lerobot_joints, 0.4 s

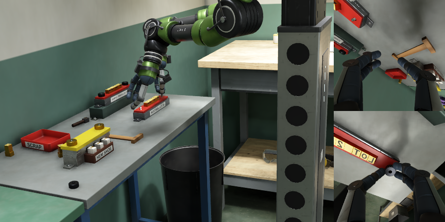R joints -6 7 73 34 -100 60, 450 -125 65, 0 -1 -100, 58 -81 0, 17, tips 0 -17 145, 12 16 146, -12 18 146. L joints -25 -17 102 -31 -96 -18, 402 176 108, 52 4 -85, -54 79 -29, 37, tips 0 27 146, 12 -27 147, -12 -26 146. Torso joints 833. Base. Camera -350 1433 519, 43 -85 -30, -90 -43 -6
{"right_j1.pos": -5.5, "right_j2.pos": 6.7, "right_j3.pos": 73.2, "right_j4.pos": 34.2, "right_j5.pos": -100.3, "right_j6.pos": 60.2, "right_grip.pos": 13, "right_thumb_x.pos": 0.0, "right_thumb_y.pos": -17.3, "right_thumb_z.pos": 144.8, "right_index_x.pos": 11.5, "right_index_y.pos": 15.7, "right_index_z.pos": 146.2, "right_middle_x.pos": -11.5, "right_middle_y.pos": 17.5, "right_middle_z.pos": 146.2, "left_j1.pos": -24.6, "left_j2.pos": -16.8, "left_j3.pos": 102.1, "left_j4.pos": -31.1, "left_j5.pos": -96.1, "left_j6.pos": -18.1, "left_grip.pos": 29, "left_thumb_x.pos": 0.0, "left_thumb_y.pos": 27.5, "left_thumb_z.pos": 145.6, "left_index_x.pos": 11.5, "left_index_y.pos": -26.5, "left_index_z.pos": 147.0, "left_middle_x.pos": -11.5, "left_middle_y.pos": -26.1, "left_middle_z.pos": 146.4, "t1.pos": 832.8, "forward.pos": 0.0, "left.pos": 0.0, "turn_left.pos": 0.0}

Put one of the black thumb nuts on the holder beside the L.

{"right_j1.pos": -5.5, "right_j2.pos": 7.3, "right_j3.pos": 70.4, "right_j4.pos": 34.1, "right_j5.pos": -98.6, "right_j6.pos": 59.0, "right_grip.pos": 1, "right_thumb_x.pos": 0.0, "right_thumb_y.pos": -10.6, "right_thumb_z.pos": 143.3, "right_index_x.pos": 11.5, "right_index_y.pos": 10.6, "right_index_z.pos": 145.0, "right_middle_x.pos": -11.5, "right_middle_y.pos": 10.6, "right_middle_z.pos": 144.1, "left_j1.pos": -24.7, "left_j2.pos": -16.6, "left_j3.pos": 102.0, "left_j4.pos": -31.0, "left_j5.pos": -96.5, "left_j6.pos": -17.6, "left_grip.pos": 29, "left_thumb_x.pos": 0.0, "left_thumb_y.pos": 27.7, "left_thumb_z.pos": 145.6, "left_index_x.pos": 11.5, "left_index_y.pos": -26.4, "left_index_z.pos": 147.0, "left_middle_x.pos": -11.5, "left_middle_y.pos": -26.3, "left_middle_z.pos": 147.1, "t1.pos": 832.8, "forward.pos": -0.1, "left.pos": 0.1, "turn_left.pos": 0.0}
